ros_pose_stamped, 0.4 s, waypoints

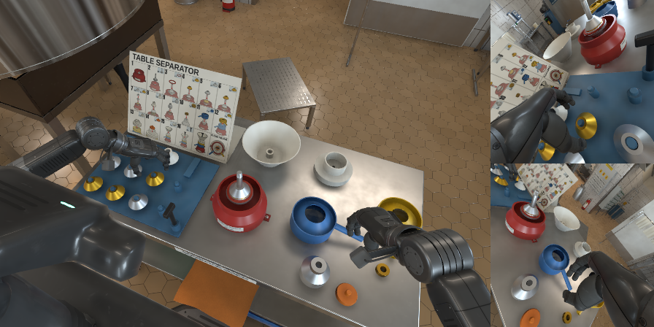R 397 -328 195, 1 0 -100, 86 50 1, 26, tips 15 26 124, 24 67 125, 7 67 125, -10 41 66, -21 40 59. L 451 294 66, 0 0 -100, -71 70 0, 69, tips 15 -5 125, 24 -89 126, 6 -89 125, -10 -40 66, -21 -39 59. Base. Camera 62 -188 810, 56 23 -79, 39 -92 1
right_pose: {position: {x: 0.3973, y: -0.3281, z: 0.1947}, orientation: {x: 0.498, y: 0.867, z: 0.001, w: 0.003}}
right_gripper: {position: 0.0258}
right_thumb: {thumb_x: 0.0148, thumb_y: 0.0265, thumb_z: 0.1242}
right_index: {index_x: 0.0238, index_y: 0.0675, index_z: 0.1251}
right_middle: {middle_x: 0.0066, middle_y: 0.0671, middle_z: 0.1249}
right_ring: {ring_x: -0.0096, ring_y: 0.0405, ring_z: 0.0656}
right_little: {little_x: -0.0215, little_y: 0.0396, little_z: 0.0592}
left_pose: {position: {x: 0.4506, y: 0.2936, z: 0.0662}, orientation: {x: -0.385, y: 0.923, z: 0.002, w: 0.001}}
left_gripper: {position: 0.0693}
left_thumb: {thumb_x: 0.0145, thumb_y: -0.0047, thumb_z: 0.1247}
left_index: {index_x: 0.0241, index_y: -0.0890, index_z: 0.1257}
left_middle: {middle_x: 0.0059, middle_y: -0.0891, middle_z: 0.1254}
left_ring: {ring_x: -0.0099, ring_y: -0.0399, ring_z: 0.0659}
left_little: {little_x: -0.0210, little_y: -0.0390, little_z: 0.0592}
base: {forward: 0.0000, left: 0.0000, turn_left: 0.000}

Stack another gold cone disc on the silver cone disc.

right_pose: {position: {x: 0.3973, y: -0.3281, z: 0.1947}, orientation: {x: 0.498, y: 0.867, z: 0.002, w: 0.003}}
right_gripper: {position: 0.0263}
right_thumb: {thumb_x: 0.0145, thumb_y: 0.0267, thumb_z: 0.1238}
right_index: {index_x: 0.0246, index_y: 0.0685, index_z: 0.1252}
right_middle: {middle_x: 0.0066, middle_y: 0.0672, middle_z: 0.1247}
right_ring: {ring_x: -0.0096, ring_y: 0.0405, ring_z: 0.0648}
right_little: {little_x: -0.0212, little_y: 0.0395, little_z: 0.0586}
left_pose: {position: {x: 0.4490, y: 0.2935, z: 0.0235}, orientation: {x: -0.384, y: 0.923, z: -0.002, w: -0.001}}
left_gripper: {position: 0.0698}
left_thumb: {thumb_x: 0.0146, thumb_y: -0.0047, thumb_z: 0.1247}
left_index: {index_x: 0.0241, index_y: -0.0891, index_z: 0.1257}
left_middle: {middle_x: 0.0059, middle_y: -0.0896, middle_z: 0.1254}
left_ring: {ring_x: -0.0100, ring_y: -0.0398, ring_z: 0.0659}
left_little: {little_x: -0.0214, little_y: -0.0392, little_z: 0.0587}
base: {forward: -0.0001, left: 0.0000, turn_left: 0.000}
